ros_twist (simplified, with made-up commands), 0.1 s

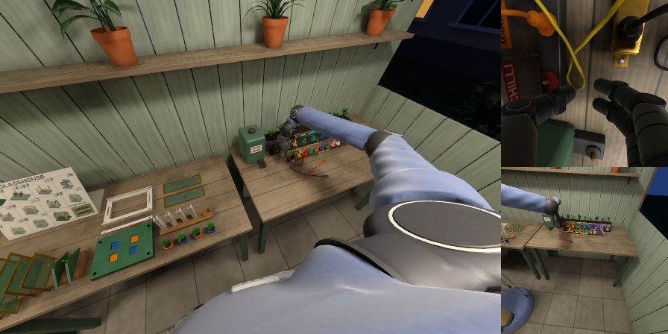R 841 -567 901, 21 -1 -98, -98 3 -21, 24, tips 0 -24 177, 15 22 179, -15 23 178. Base. Camera 130 -41 1734, 61 -26 -75, -40 -92 0

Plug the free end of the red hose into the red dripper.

twist: {linear: {x: -0.023, y: 0.003, z: 0.194}, angular: {x: 0.00, y: 0.00, z: 0.00}}
gripper: {position: 0.024}
thumb: {thumb_x: 0.000, thumb_y: 0.000, thumb_z: 0.000}
index: {index_x: 0.000, index_y: 0.000, index_z: 0.000}
middle: {middle_x: 0.000, middle_y: 0.000, middle_z: 0.000}
cmd_vel: {linear: {x: 0.000, y: 0.000}, angular: {z: 0.00}}
